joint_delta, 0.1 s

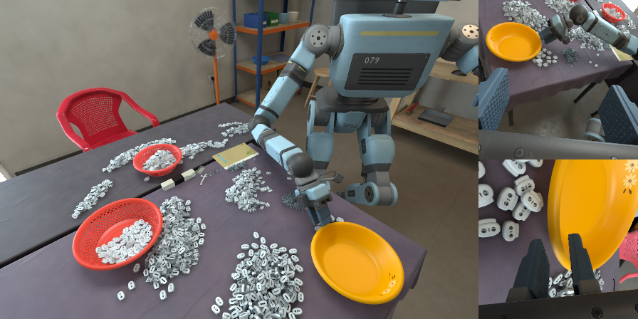R joints 26 33 -22 92 -129 63 -105, 693 -312 72, 56 39 -73, 60 41 68, 24. L joints 53 40 -42 116 -90 53 -10, 558 96 374, 24 -90 -35, -95 -30 10, 94. Torso joints 269. Camera 1162 -513 650, -79 -7 -61, -8 100 -1

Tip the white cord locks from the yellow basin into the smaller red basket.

R501500500499501500500500
